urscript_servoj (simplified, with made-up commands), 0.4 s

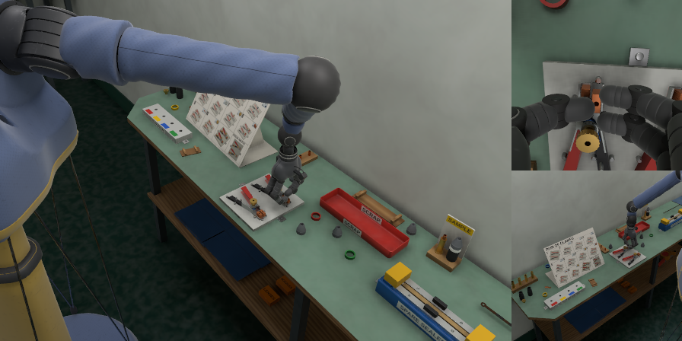R joints 44 87 -84 100 -52 -9 -40, 446 -726 43, 0 0 -100, -76 64 0, 3, tips 0 -14 158, 15 12 160, -15 11 160. Torso joints 912. Base. Camera -801 -862 1163, 77 15 -63, 21 -98 2
servoj([0.7755, 1.5184, -1.4605, 1.7463, -0.8994, -0.1524, -0.6964])
rq_move(251)
set_thumb([0.000, -0.014, 0.158])
set_index([0.015, 0.012, 0.160])
set_middle([-0.015, 0.011, 0.160])
set_torso([0.912])
set_base([0.000, 0.000, 0.0000])

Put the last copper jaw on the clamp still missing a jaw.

servoj([0.7716, 1.5151, -1.4621, 1.7409, -0.8942, -0.1514, -0.7054])
rq_move(255)
set_thumb([0.000, -0.009, 0.156])
set_index([0.015, 0.010, 0.158])
set_middle([-0.015, 0.007, 0.158])
set_base([0.000, 0.000, 0.0002])
